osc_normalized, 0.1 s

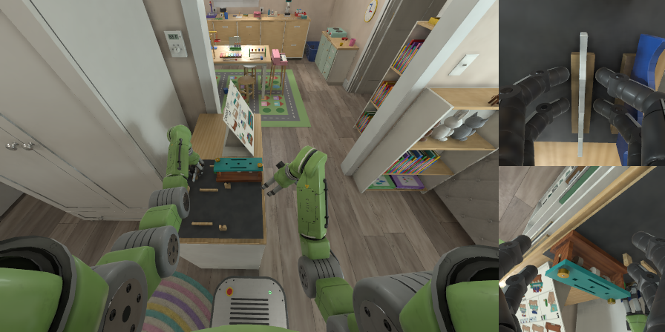R 505 -108 163, 34 24 -91, -71 70 -8, 100, tips 18 -58 147, 18 58 147, -18 58 147, -18 -58 147. L 641 294 38, 0 0 -100, -1 100 0, 25, tips 18 21 147, 18 -21 147, -18 -21 147, -18 21 147. Base. Camera 121 -9 750, 62 2 -78, 2 -100 -1

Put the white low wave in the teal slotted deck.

[0.000, 0.000, 0.000, 0.000, 0.000, 0.000, -0.59, 0.000, 0.000, 0.000, 0.000, 0.000, 0.000, 0.000, 0.000, 0.000, 0.000, 0.000, 0.000, 0.000, 0.000, 0.000, 0.000, 0.000, 0.000, 0.63, 0.000, -0.016, 0.002, 0.000, 0.017, 0.000, 0.000, 0.013, 0.002, 0.000, -0.018, 0.003, 0.000, 0.000, 0.000]
